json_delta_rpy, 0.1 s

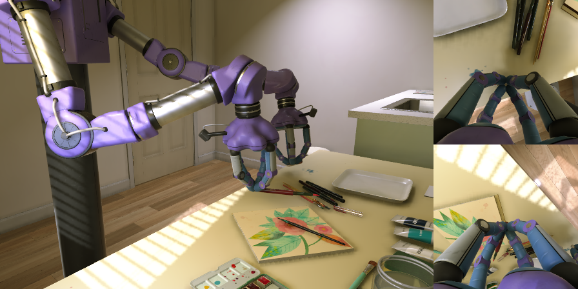R 548 -293 816, 12 7 -99, 76 63 14, 0, tips 0 -8 176, 11 5 178, -1 12 178, -14 -5 174. L 732 -23 790, 6 -34 -94, -25 -91 32, 8, tips 0 14 177, 13 2 176, -3 -14 176, -15 -2 177. Camera 395 -1041 1117, 7 97 -25, 100 -8 0

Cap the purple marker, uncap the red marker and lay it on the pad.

{"right": {"position": {"x": -3.3, "y": -18.2, "z": -4.4}, "rotation": {"roll": -1.5, "pitch": 0.9, "yaw": -3.7}}, "left": {"position": {"x": -0.6, "y": 0.5, "z": -5.6}, "rotation": {"roll": 0.2, "pitch": 0.3, "yaw": 0.1}, "grip": 0.00, "middle": {"middle_x": 1.3, "middle_y": -0.2, "middle_z": -0.7}}}
